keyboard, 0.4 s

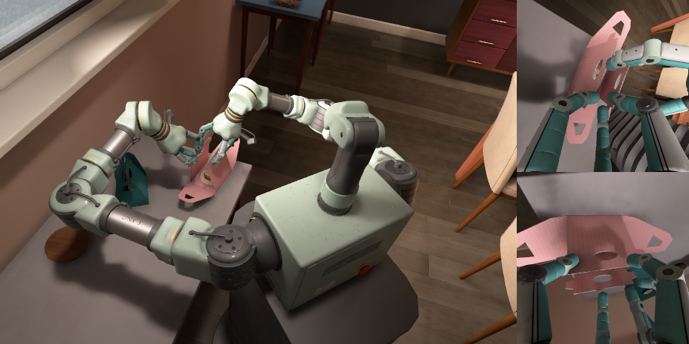R -80 843 833, -39 92 -7, -73 -35 -58, 80, tips 0 -48 146, 41 24 147, -42 24 147. L -141 828 795, 51 82 25, 66 -56 50, 15, tips 0 16 146, 13 -7 146, -14 -8 146. Base. Camera 1751, 6 75 66, 100 -8 0

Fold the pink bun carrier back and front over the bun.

R> a8 f19 w8 k2 e3 l15 x1 L> a1 s1 i3 q1 l1 z6 index 1 -1 0
